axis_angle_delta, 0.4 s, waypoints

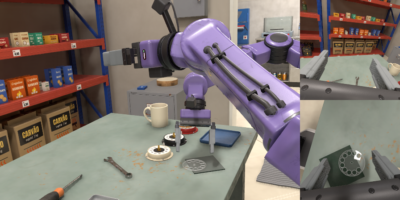R 515 44 62, -16 44 -88, 90 44 6, 94. L 550 303 381, 97 -24 -10, -24 -97 -5, 94. Camera 169 807 444, 53 -81 -25, -84 -53 -6

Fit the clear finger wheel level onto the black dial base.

right position: 0.1 0.3 -1.3; rotation: -0.65 0.14 0.75 7.7
left position: 0.0 0.0 0.0; rotation: 0.19 -0.59 -0.78 0.1
